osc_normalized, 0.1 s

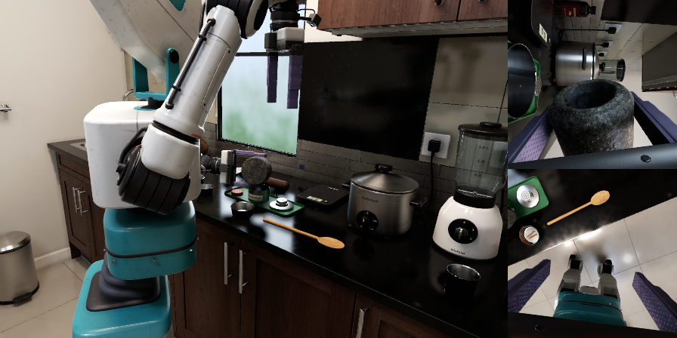R 372 31 432, 0 0 -100, 0 -100 0, 128. L 445 373 140, 75 -66 5, 10 18 98, 104. Base. Camera 45 -776 511, 29 91 -29, 95 -30 2

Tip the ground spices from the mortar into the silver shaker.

[0.000, 0.000, 0.000, 0.000, 0.000, 0.000, -1.00, 0.010, 0.016, 0.002, -0.104, 0.055, 0.000, -0.47, 0.000, 0.000, 0.000]
